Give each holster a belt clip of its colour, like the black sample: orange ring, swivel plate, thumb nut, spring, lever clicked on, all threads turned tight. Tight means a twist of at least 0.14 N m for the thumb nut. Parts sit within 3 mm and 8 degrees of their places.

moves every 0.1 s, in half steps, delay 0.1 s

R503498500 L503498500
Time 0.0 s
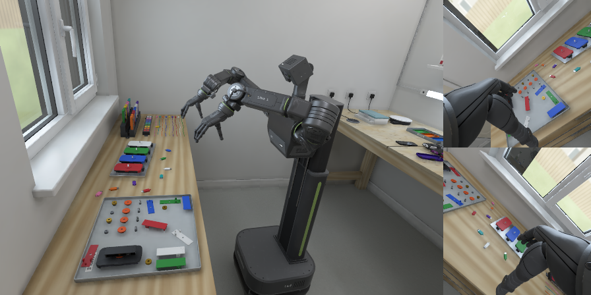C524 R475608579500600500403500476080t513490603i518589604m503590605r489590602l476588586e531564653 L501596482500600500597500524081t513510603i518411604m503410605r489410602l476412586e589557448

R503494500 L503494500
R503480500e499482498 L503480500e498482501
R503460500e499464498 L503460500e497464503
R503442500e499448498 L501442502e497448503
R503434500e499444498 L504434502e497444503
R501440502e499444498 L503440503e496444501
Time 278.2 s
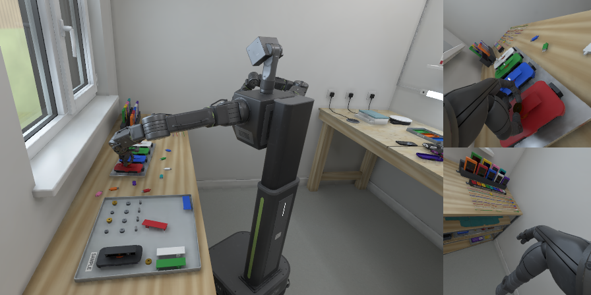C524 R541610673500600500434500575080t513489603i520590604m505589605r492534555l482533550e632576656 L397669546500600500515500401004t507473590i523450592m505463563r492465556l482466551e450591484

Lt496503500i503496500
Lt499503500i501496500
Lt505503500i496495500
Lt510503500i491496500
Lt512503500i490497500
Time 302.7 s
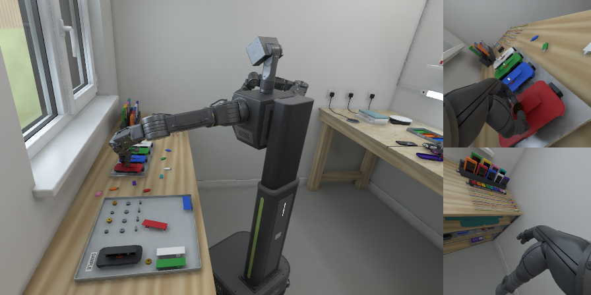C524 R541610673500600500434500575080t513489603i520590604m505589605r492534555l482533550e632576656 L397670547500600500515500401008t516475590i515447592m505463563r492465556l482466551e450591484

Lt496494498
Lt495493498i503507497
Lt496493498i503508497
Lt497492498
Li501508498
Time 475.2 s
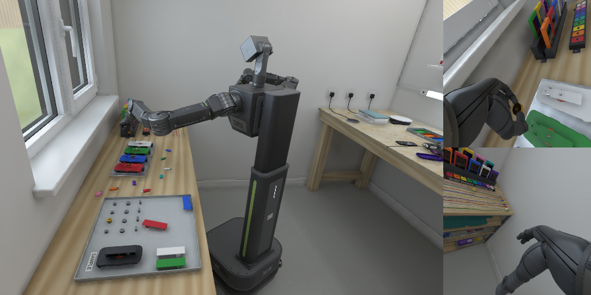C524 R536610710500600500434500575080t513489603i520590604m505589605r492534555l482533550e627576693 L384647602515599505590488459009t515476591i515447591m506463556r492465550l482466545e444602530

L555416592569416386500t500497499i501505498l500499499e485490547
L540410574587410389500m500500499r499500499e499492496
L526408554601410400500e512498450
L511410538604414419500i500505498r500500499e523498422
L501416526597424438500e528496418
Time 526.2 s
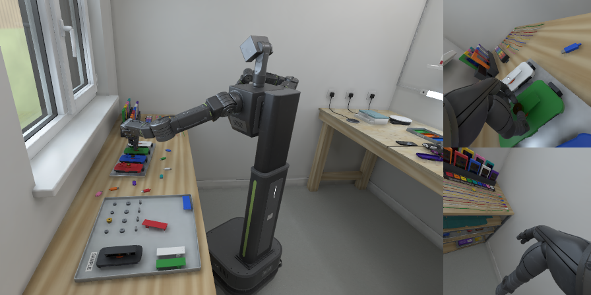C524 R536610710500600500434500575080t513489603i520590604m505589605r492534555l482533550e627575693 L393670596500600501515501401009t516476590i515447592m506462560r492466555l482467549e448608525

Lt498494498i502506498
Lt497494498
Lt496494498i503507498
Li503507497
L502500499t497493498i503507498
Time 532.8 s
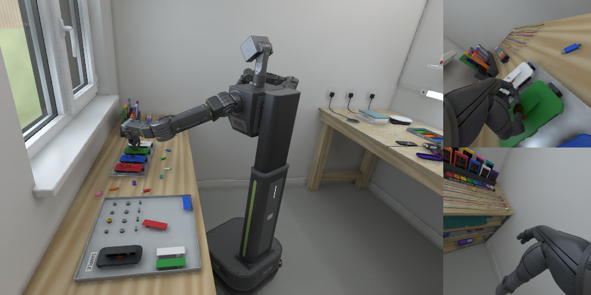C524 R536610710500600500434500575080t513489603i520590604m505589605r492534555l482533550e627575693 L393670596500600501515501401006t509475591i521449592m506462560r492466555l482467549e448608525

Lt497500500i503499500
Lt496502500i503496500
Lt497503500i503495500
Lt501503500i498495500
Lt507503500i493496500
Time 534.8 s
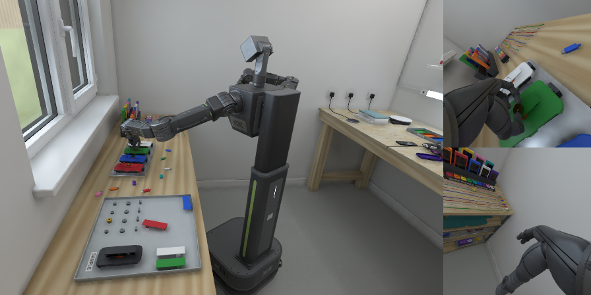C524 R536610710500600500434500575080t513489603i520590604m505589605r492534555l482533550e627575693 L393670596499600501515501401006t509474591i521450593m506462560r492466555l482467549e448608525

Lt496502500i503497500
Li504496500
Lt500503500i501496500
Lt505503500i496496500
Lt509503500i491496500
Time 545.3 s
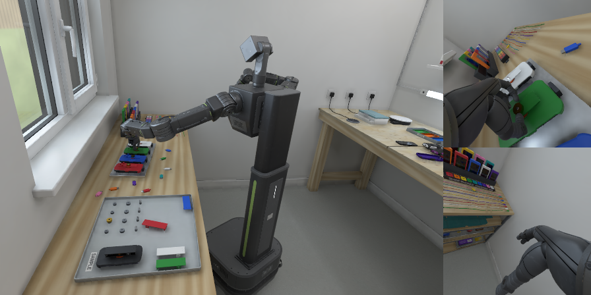C524 R536610710500600500434500575080t513489603i520590604m505589605r492534555l482533550e627575693 L393670596500600501515501401013t513479591i517443592m506462560r492466555l482467549e448608525

Lt501493499i500508498
Lt500493499i501508498
Lt499495499
Lt498495498
Lt497495498i502506498
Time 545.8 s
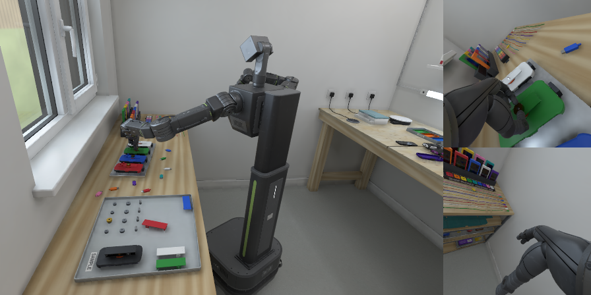C524 R536610710500600500434500575080t513489603i520590604m505589605r492534555l482533550e627575693 L393670596500600501515501401008t516475591i515448592m506462560r492466555l482467549e448608525

Lt496494498i503506498
Lt496494498i504506498
Lt496493498i503506498
Lt497493498i502507497
Lt498493498
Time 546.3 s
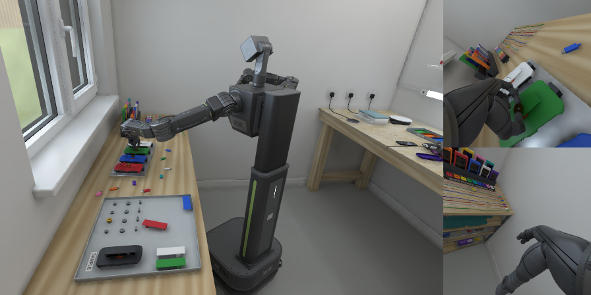C524 R536610710500600500434500575080t513489603i520590604m505589605r492534555l482533550e627575693 L393670596500600501515501401007t510475591i520449592m506462560r492466555l482467549e448608525

Lt499493498i500506497
Lt497501500i503499500
Lt496502500i504497500
Lt498503500i503495500
Lt502503500i498495500
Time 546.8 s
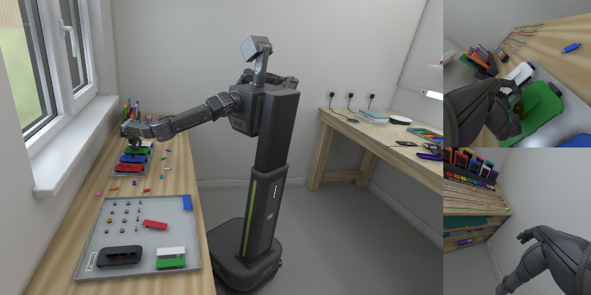C524 R536610710500600500434500575080t513489603i520590604m505589605r492534555l482533550e627576693 L393670596500600500515501401007t505475590i525448592m506462560r492466555l482467549e448608525

Lt508503500i493495500
Lt511503500i490497500
Lt509501500i492500500
Lt504498500i496503500
Lt501495499i499507499
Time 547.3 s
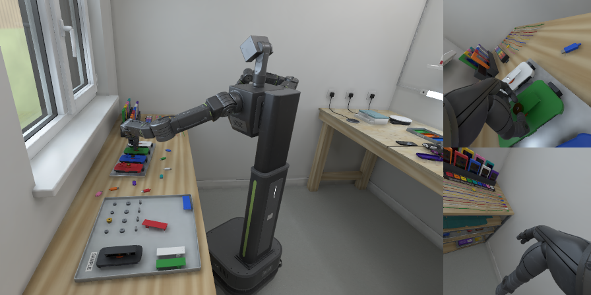C524 R536610710500600500434500575080t513489603i520590604m505589605r492534555l482533550e627575693 L393670596500600501515501401013t516478590i515443592m506462560r492466555l482467549e448608525

Lt500493498i501509498
Lt499494499
Lt498495499
Lt497495498i502505498
Lt497495498i503506498
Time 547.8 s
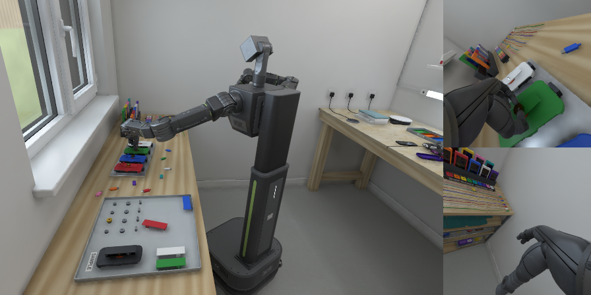C524 R536610710500600500434500575080t513489603i520590604m505589605r492534555l482533550e627575693 L393670596500600501515501401008t515475591i515448592m506462560r492466555l482467549e448608525

Lt496494498i503506498
Lt496494498i503506497
Lt496493498i502507497
Li502507497
Lt499493499
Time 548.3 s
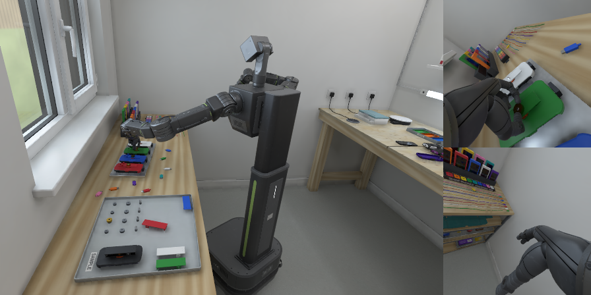C524 R536610710500600500434500575080t513489603i520590604m505589605r492534555l482533550e627576693 L393670596500600501515501401006t509474590i521449592m506462560r492466555l482467549e448608525

Lt500495499i500504498
Lt499499500i501500500
Lt497503500i503497500
Li503496500
Lt500504500i499495500
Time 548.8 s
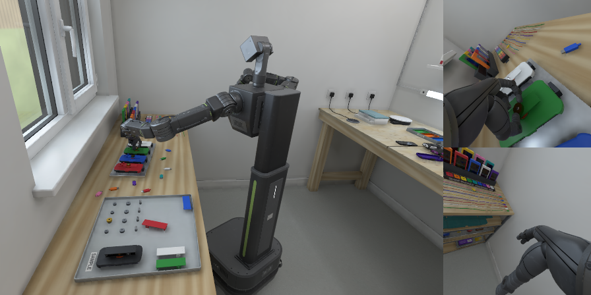C524 R536610710500600500434500575080t513489603i520590604m505589605r492534555l482533550e627576693 L393670596500600500515501401006t505474590i525449592m506462560r492466555l482467549e448608525

Lt505503500i494495500
Lt509503500i491496500
Lt501500500i499500500
Lt499500500i500499500m500500501
Lt503502500i496498500m500501502r500500501l500500501
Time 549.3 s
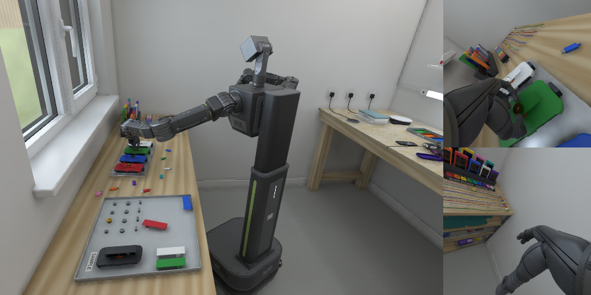C524 R536610710500600500434500575080t513489603i520590604m505589605r492534555l482533550e627575693 L393670596500600501515501401012t510478590i520444592m506462560r492466555l482467549e448608525

hold
Lt505497500i496504500
Lt502495500
Li500505500
Lt500497500i500506500
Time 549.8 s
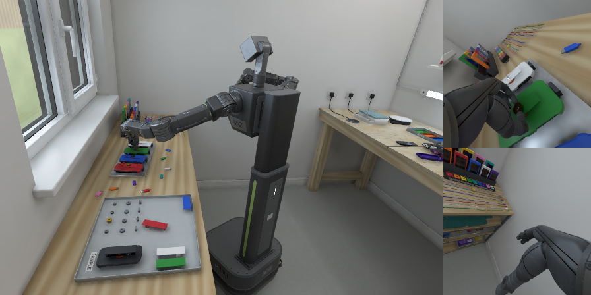C524 R536610710500600500434500575080t513489603i520590604m505589605r492534555l482533550e627575693 L393670596500600501515501401009t515476590i515446592m506463562r492466555l482467550e448608525

Lt500502500i500502499
Lt500499499i501503498m500500499r500500499l500500499
Lt500498498i501503497m500500497r500500497l500500498
Lt500496498i501504498l501500498
Lm500500497r500500498l501500498
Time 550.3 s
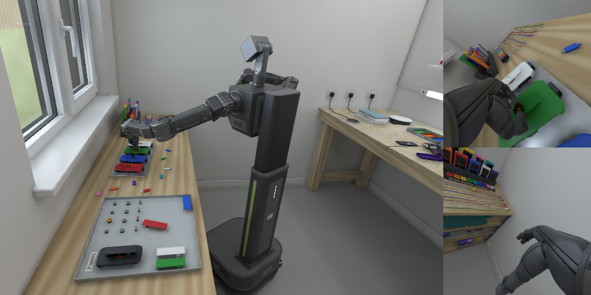C524 R536610710500600500434500575080t513489603i520590604m505589605r492534555l482533550e627576693 L393670596500600500515501401008t515476590i515448591m506463560r492466553l482467548e448608525

Lt500496499m500500497r500500498l501500498
Lr500500498l500500498
Lm500500497r500500498l500500498
hold
Lr500499498l500499498
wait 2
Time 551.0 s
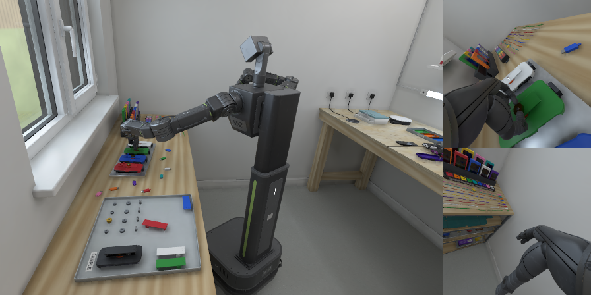C524 R536610710500600500434500575080t513489603i520590604m505589605r492534555l482533550e627575693 L393670596500600501515501401008t515475590i515448591m506463555r492465549l482466544e448608525

hold
Lm500499499r499499499
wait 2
Lm500500501r500500501
Lt500501500i500497500m500500502l500500501
Lt500503500i500495500m500500503r500501502l500500502
Lt501503500r500501502
Li499498500m500500502r500500502l501501502
Lr500500502
Lt501500500m500500502
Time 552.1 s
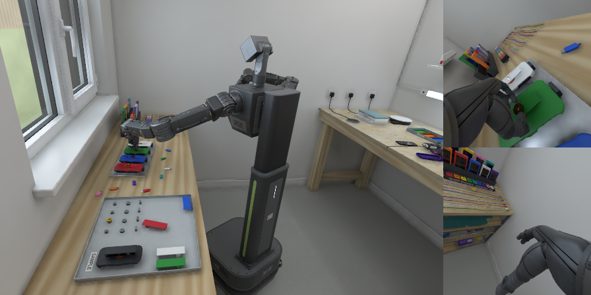C524 R536610710500600500434500575080t513489603i520590604m505589605r492534555l482533550e627576693 L393670596500600501515501401013t516479590i515443591m506462558r492465551l482466547e448608525

Lt501498500i500502500l500500501
Lt500495499i500506499r500500501
Lt500493498i501508498
Lt498493498i501508498
Lm500500501
Li502506498
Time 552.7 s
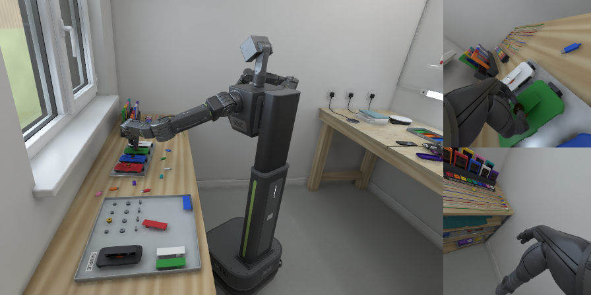C524 R536610710500600500434500575080t513489603i520590604m505589605r492534555l482533550e627575693 L393670596500600501515501401008t516475590i515447591m506462559r492465553l482466547e448608525

Lt497494498r500500501l500500501
Lt496494498i503506498
Lt496493498i503507497
Lt496493498i503507497
Lt497492498i502507497
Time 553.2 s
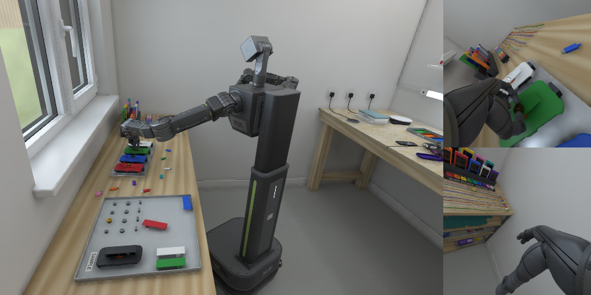C524 R536610710500600500434500575080t513489603i520590604m505589605r492534555l482533550e627575693 L393670596500600501515501401007t511475591i519448592m506462560r492465554l482467548e448608525

Li501507497
Lt497498500i502502500
Lt497501500i503499500
Lt496502500i503497500
Lt499503500i501496500
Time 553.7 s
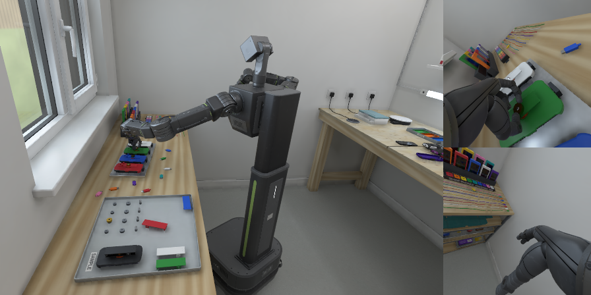C524 R536610710500600500434500575080t513489603i520590604m505589605r492534555l482533550e627576693 L393670596500600500515501401005t506473590i524449592m506462560r492465554l482467548e448608525

Lt504503500i497495500
Lt509503500i492496500
Lt510503500i490497500
Lt507501500i493500500
Lt504498499i497504499
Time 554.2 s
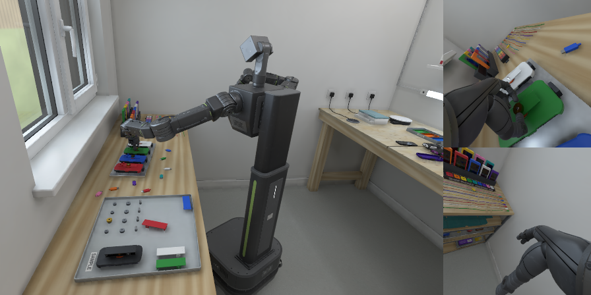C524 R536610710500600500434500575080t513489603i520590604m505589605r492534555l482533550e627575693 L393670596500600501515501401012t514478590i516443592m506462560r492465554l482467548e448608525

Lt501494499i500507499
Lt500492498i501508498
Lt498494499
hold
Lt497494498i502506497
Lt497494498i503507497
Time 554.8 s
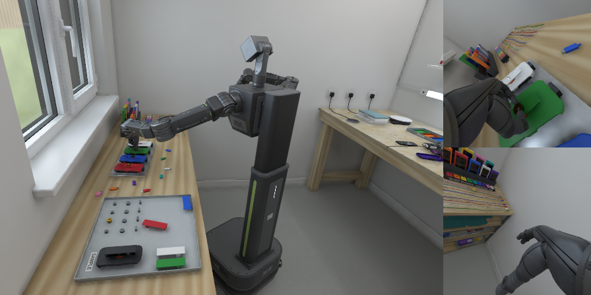C524 R536610710500600500434500575080t513489603i520590604m505589605r492534555l482533550e627575693 L393670596500600501515501401008t516475591i515447592m506462560r492465554l482467548e448608525

Lt496494498i504507497
Lt496493498
Lt496493498i502507497
Lt497492498i501508497
hold
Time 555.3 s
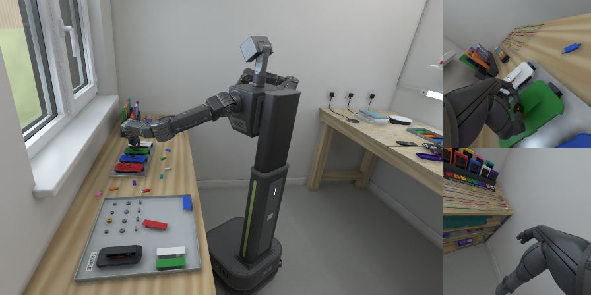C524 R536610710500600500434500575080t513489603i520590604m505589605r492534555l482533550e627575693 L393670596500600501515501401006t510474591i520448592m506462560r492465554l482467548e448608525

Lt496500500i502500500
Lt495502500i503497500
Lt497502500i503496500
Lt501503500i499495500
Lt507503500i494496500
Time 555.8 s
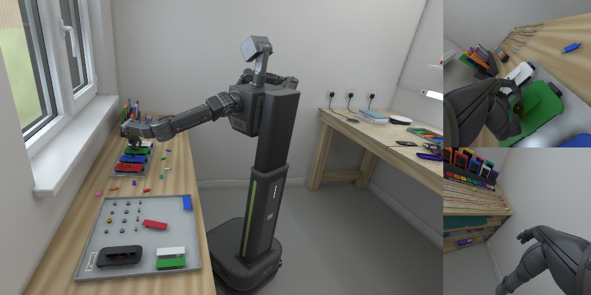C524 R536610710500600500434500575080t513489603i520590604m505589605r492534555l482533550e627576693 L393670596500600500515501401007t505475591i525448592m506462560r492465554l482467548e448608525

Lt510503500i490497500
Lt509501500
Lt506499499i496502499
Lt502496499i499506499
Lt500493498i500509498
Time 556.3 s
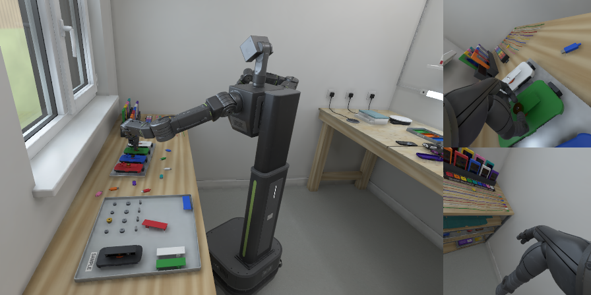C524 R536610710500600500434500575080t513489603i520590604m505589605r492534555l482533550e627575693 L393670596500600501515501401012t516477590i515444591m506462560r492465554l482467548e448608525

Lt498494498i501507498
Li501506498
L502500499t498494498i502506498
Lt497494498i503506498
Lt496493498
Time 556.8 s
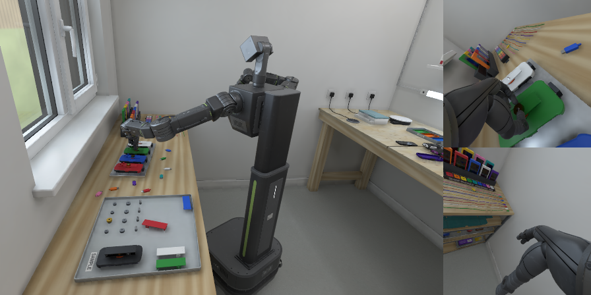C524 R536610710500600500434500575080t513489603i520590604m505589605r492534555l482533550e627575693 L393670596500600501515501401008t516475591i515447591m506462560r492465554l482467548e448608525

Lt496493498i503507498
Lt496492498i503507498
Lt496492498
Li501507497
Lt498494498
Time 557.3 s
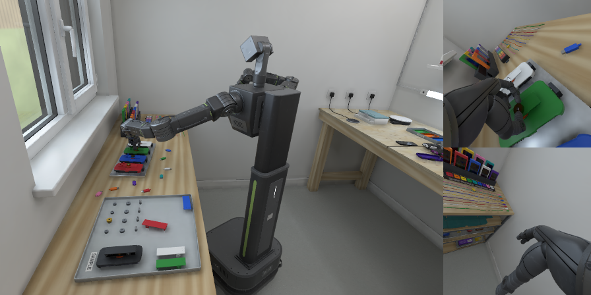C524 R536610710500600500434500575080t513489603i520590604m505589605r492534555l482533550e627575693 L393670596500600501515501401005t511474591i522449592m506462560r492465554l482467548e448608525

Lt497498499i501501499
Lt494502500i502496500
Lt494503500i503495500
Lt498504500i500495500
Lt504503500i495495500
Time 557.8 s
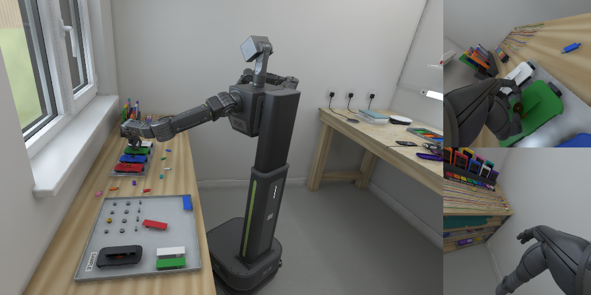C524 R536610710500600500434500575080t513489603i520590604m505589605r492534555l482533550e627576693 L393670596500600500515501401006t505474590i525448591m506462560r492465554l482467548e448608525

Lt509503500i492496500
Lt509502500i492498500
Lt499500500i500500501
Lt500501500i497499500m500501502r500500501l500500501
Lt501502500i497499500
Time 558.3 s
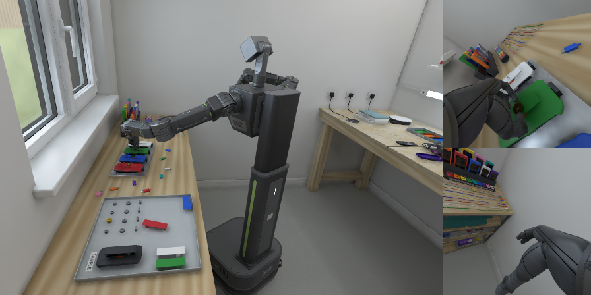C524 R536610710500600500434500575080t513489603i520590604m505589605r492534555l482533550e627575693 L393670596500600501515501401012t513478590i517443591m506462560r492465554l482467548e448608525

Lt503503500i497498500
Li498498500r500501501
L502498499498498501500
L502498499498476501500t500501500
L499500498499448498500
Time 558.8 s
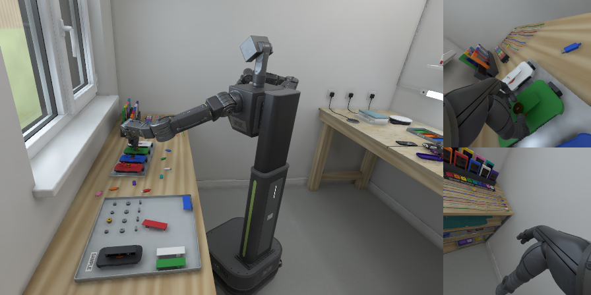C524 R536610710500600500434500575080t513489603i520590604m505589605r492534555l482533550e627575693 L393670596499600500515500401016t514480590i514441591m506463562r492466555l482467549e448608525

L500500497499426498500
L502498499500418500500t500498500i500502500l501501501
L503496500501438502500t500495500i500505500
hold
L501498502503486500500i501505500
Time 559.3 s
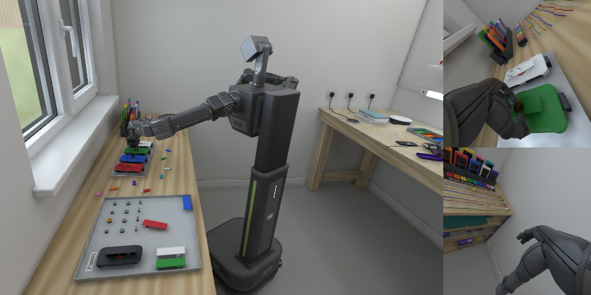C524 R536610710500600500434500575080t513489603i520590604m505589605r492534555l482533550e627575693 L392670596500600499555499417013t514479590i514443592m506463562r492466555l482467550e449604521

Li501505500
Lt501498500i501505500
Lt501495498i501507497r500500499l500500499
Lt502485493i503514491m500500498r500500498l500500498
Lt503478486i505520484m500500497r500500497
Li505520485l501500498
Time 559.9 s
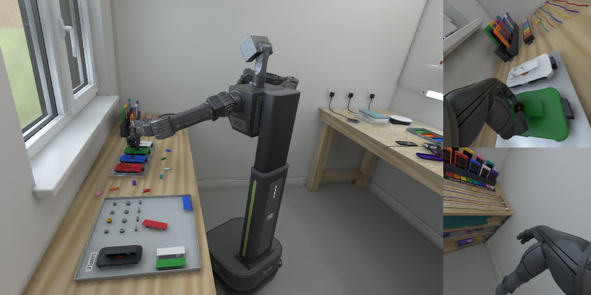C524 R536610710500600500434500575080t513489603i520590604m505589605r492534555l482533550e627575693 L392670596500600500560500420008t515476590i515448592m506463561r492467554l482467549e449604520

Lt503476485i505523484m500500497r500500498l501500498
Lr500500498
Lm500500497r500500498l500500498
hold
Li505523483m500500497r500500498l500500498
L502500499500506500500
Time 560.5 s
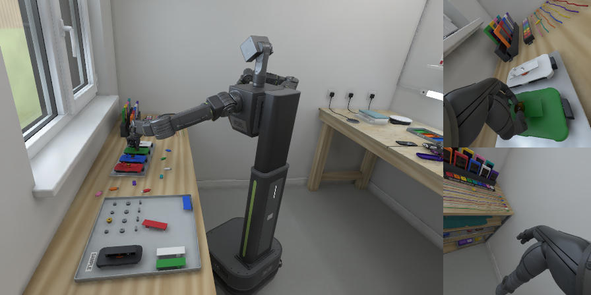C524 R536610710500600500434500575080t513489603i520590604m505589605r492534555l482533550e627575693 L392670596500600500560500420007t514475591i515448592m506463556r492467551l482467546e449604520

L502500499500516500500
L502502499500526500500m500499498r500499498l500499499
L502502499500532500500
L502502499500534500500
L500502500500536500500
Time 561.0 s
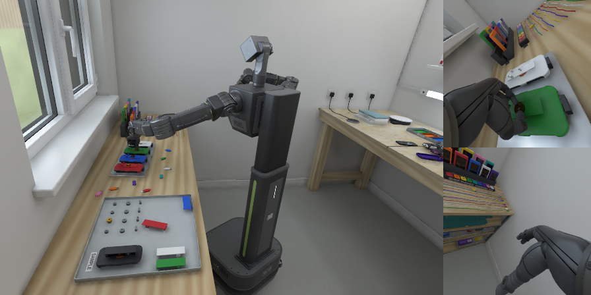C524 R536610710500600500434500575080t513489603i520590604m505589605r492534555l482533550e627575693 L392670596500600500551500414007t515475591i515448592m506462553r492466548l482466544e449604521

L502502499500536500500
L502502499500536500500r499499499l500499499
L502502499502536499500
L502502499500536500500
L502502499500536500500
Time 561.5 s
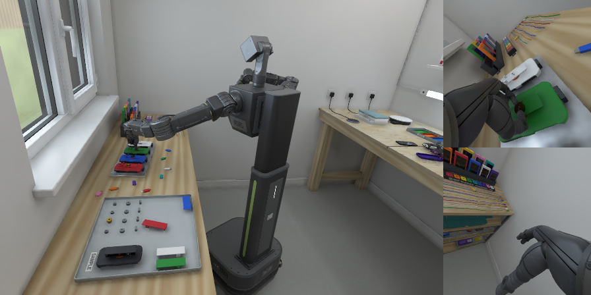C524 R536610710500600500434500575080t513489603i520590604m505589605r492534555l482533550e627576693 L392670596500600500529500404008t516475591i515447592m506462552r491465547l482465543e448607524

L503502500500536500500r500499500
L502502499500536500500
L502502499500536500500e492508531
L503502497500536500500
L503502497500538500500
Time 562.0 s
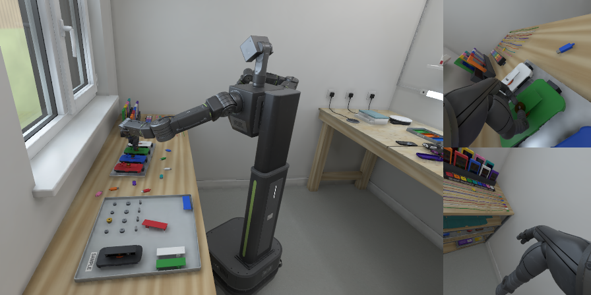C524 R536610710500600500434500575080t513489603i520590604m505589605r492534555l482533550e627575693 L392670596500600500504500400008t517475591i515447592m506462552r491464547l482465543e447609529

L503502497500538500500
L503502497500538500500
L503502497500536500500
L503502497500536500500
L503502497500532500500
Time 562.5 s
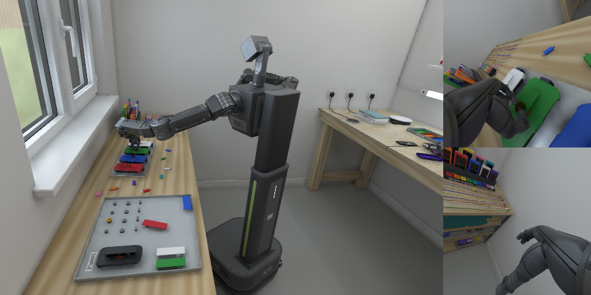C524 R536610710500600500434500575080t513489603i520590604m505589605r492534555l482533550e627575693 L392670597500600500479500402008t518475591i515447592m506462552r491464547l482465543e445611535

Lt498477485i506524482
hold
hold
hold
L502498499500500500500
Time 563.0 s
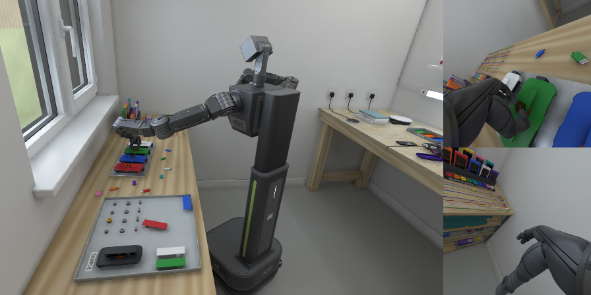C524 R536610710500600500434500575080t513489603i520590604m505589605r492534555l482533550e627575693 L392670597500600501466501406008t519475591i515447593m506462552r491464547l482465543e445611540

hold
Lt496477485i506524481
hold
Lt498478487i505522483
Lt498490495i503512494
Lt500501500i500501500
